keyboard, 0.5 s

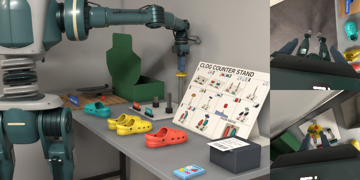R 228 285 1857, 0 100 0, 21 0 -98, 33. L -483 217 1709, 0 100 0, 100 0 -1, 110. Base. Camera 1294, 0 21 98, 100 1 0

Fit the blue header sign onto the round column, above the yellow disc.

R> a83 r27 s25 i1 e11 z3
